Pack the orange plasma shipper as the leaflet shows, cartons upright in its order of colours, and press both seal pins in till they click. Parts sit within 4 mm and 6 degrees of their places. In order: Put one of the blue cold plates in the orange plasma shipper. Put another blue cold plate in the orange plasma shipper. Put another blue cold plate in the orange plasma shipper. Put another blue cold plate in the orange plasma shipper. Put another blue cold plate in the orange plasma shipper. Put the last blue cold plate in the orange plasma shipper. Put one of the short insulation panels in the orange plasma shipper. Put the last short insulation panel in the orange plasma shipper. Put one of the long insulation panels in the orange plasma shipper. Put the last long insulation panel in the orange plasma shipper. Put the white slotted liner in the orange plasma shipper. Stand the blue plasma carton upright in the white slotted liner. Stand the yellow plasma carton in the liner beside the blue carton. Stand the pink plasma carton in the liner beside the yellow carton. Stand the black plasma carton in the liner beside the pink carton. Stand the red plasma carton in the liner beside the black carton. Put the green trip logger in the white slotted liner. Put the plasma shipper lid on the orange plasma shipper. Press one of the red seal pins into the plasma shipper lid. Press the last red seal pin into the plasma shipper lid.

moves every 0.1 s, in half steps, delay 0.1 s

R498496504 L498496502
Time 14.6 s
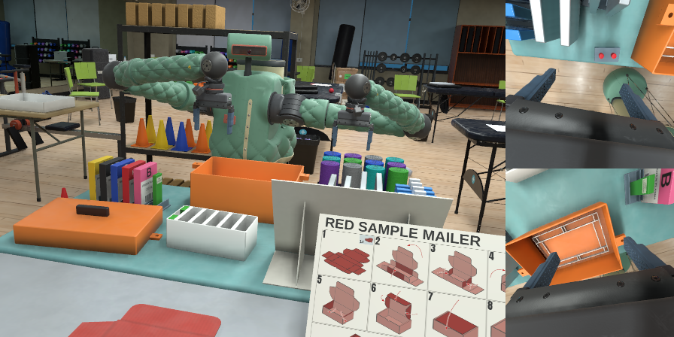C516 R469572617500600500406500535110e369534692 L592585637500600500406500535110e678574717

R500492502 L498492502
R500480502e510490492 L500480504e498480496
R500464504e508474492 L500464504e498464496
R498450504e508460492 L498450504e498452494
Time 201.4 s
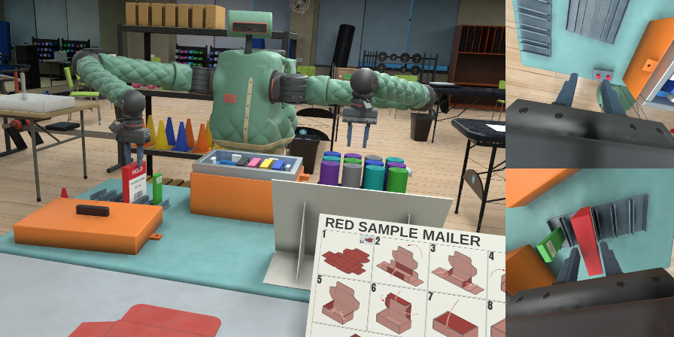C516 R399608624500600500405500533036e327528726 L591579615500600500403500522040e675544708

R500506502
hold
hold
R498498502500500500464
hold
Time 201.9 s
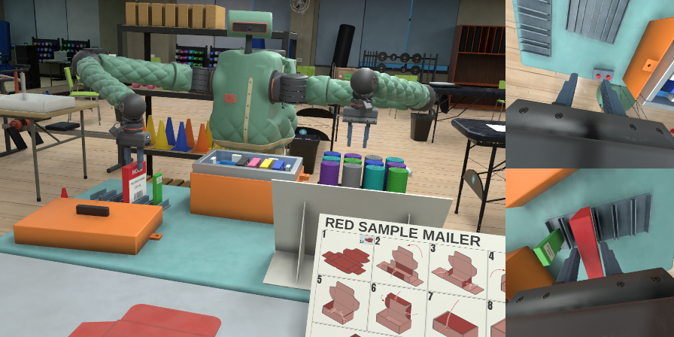C516 R400609624500600500405500533036e327527726 L591579615500600500403500522040e675544708

hold
hold
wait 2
R500480504
R500460504
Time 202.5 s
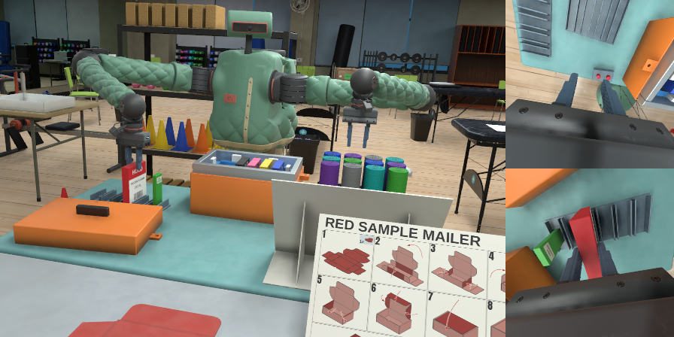C516 R399609624500600500405500533028e327527726 L591579615500600500403500522040e675544708

R504428502
R512400504e512460494
R526390505500498500500e518450490
R538392507500496500500e522454484
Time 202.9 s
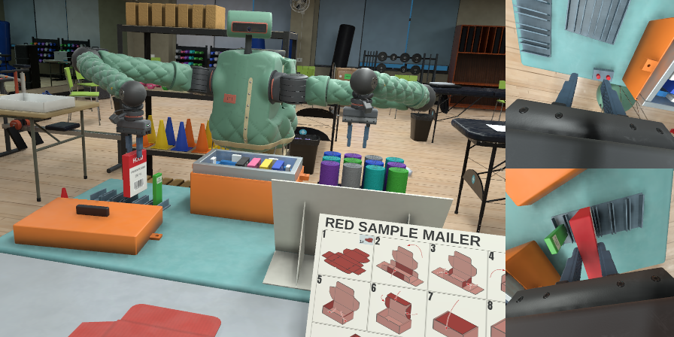C516 R401596624500600500405500533028e328521727 L591579615500600500403500522040e675544709

R542394507500496500500e524458482
R544398507e528456481
R554404507500498500500e535456475
R566414509500496500500e539460469
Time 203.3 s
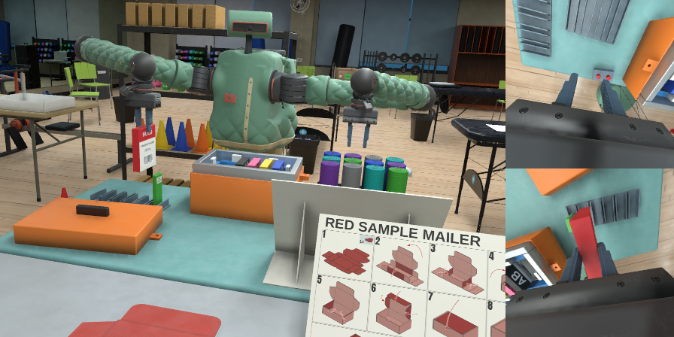C516 R410573625500600500405500530028e332510726 L591579615500600500403500522040e675544708

R582430512498496500500e545466461
R594454514498496500500e551472455
R602474512e555484447
R606488512500498500500e559490443
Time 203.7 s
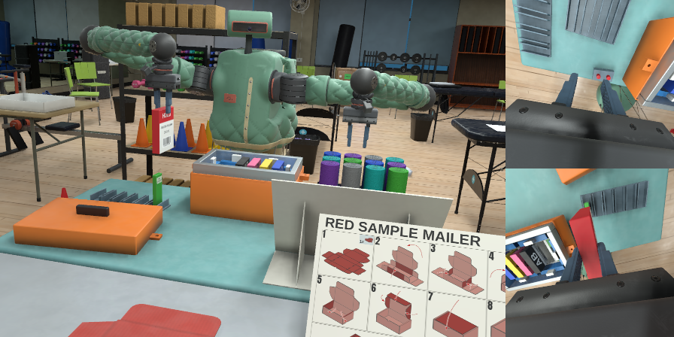C516 R428558627500600499404500528028e340501720 L591579615500600500403500522040e675544708

R608494514500496500500e563492441
R608494516e567490443
R608494516500498498500e571490443
R608496514500496498500e573494443
